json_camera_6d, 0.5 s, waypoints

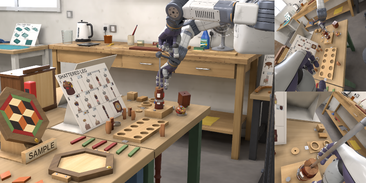R 132 -33 2065, -15 97 17, -34 -22 92, 57, tips 10 4 124, 21 87 125, 5 65 125, -10 42 59, -21 40 53. L 140 -131 1498, -1 97 23, 18 23 -96, 23, tips 16 -21 107, 17 -73 108, 6 -44 74, -10 -40 66, -21 -39 59. Base. Camera 587, 0 -97 -23
{"right": {"position": [0.132, -0.033, 2.065], "rotation": [-0.929, -0.081, -0.360, -0.336, -0.217, 0.916], "gripper": 0.057, "thumb": [0.010, 0.004, 0.124], "index": [0.021, 0.087, 0.125], "middle": [0.005, 0.065, 0.125], "ring": [-0.010, 0.042, 0.059], "little": [-0.021, 0.040, 0.053]}, "left": {"position": [0.140, -0.131, 1.498], "rotation": [0.984, -0.036, 0.172, 0.176, 0.231, -0.957], "gripper": 0.023, "thumb": [0.016, -0.021, 0.107], "index": [0.017, -0.073, 0.108], "middle": [0.006, -0.044, 0.074], "ring": [-0.010, -0.040, 0.066], "little": [-0.021, -0.039, 0.059]}, "base": [0.000, 0.000, 0.000]}

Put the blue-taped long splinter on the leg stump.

{"right": {"position": [0.165, -0.162, 2.095], "rotation": [-0.617, 0.063, -0.784, -0.783, -0.149, 0.604], "gripper": 0.057, "thumb": [0.010, 0.004, 0.124], "index": [0.022, 0.087, 0.125], "middle": [0.005, 0.065, 0.125], "ring": [-0.010, 0.042, 0.058], "little": [-0.021, 0.041, 0.053]}, "left": {"position": [0.140, -0.131, 1.498], "rotation": [0.984, -0.036, 0.172, 0.176, 0.231, -0.957], "gripper": 0.023, "thumb": [0.017, -0.020, 0.106], "index": [0.017, -0.073, 0.108], "middle": [0.007, -0.044, 0.074], "ring": [-0.010, -0.040, 0.066], "little": [-0.021, -0.039, 0.059]}, "base": [0.000, 0.000, 0.000]}
